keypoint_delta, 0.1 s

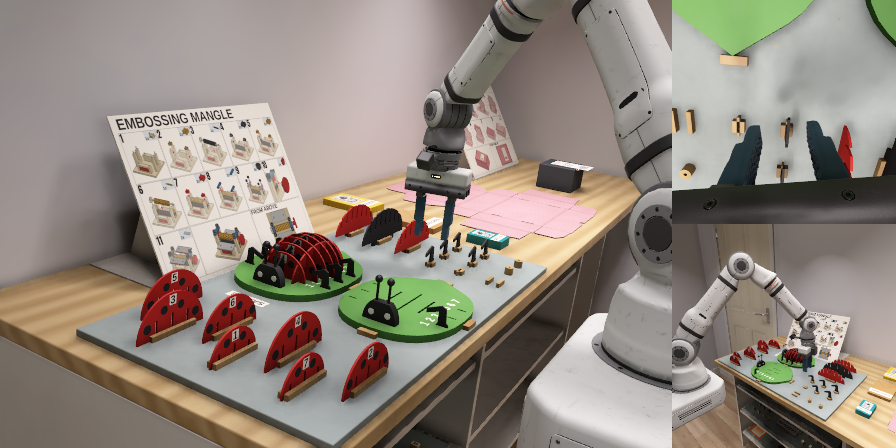R 213 369 1265, 1 100 0, -93 1 38, 39. Base. Camera 459, 3 28 96, 100 -10 0

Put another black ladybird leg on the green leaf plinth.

R501509526495499493502499507 B500500500
